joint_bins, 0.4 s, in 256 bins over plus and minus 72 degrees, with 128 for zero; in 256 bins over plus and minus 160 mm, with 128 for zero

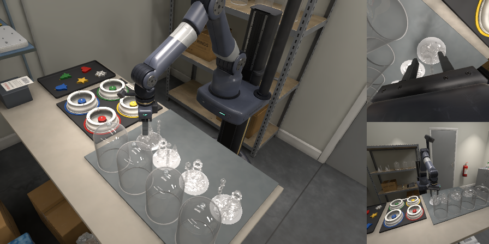R joints 1 43 75 0 61 38, 571 -6 97, 0 -1 -100, -62 -78 0, 52. Torso joints 518. Base. Camera 1031 569 763, -58 -49 -65, -69 72 8

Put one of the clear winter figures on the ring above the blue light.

128 130 129 128 126 128 122 128 128 128 128
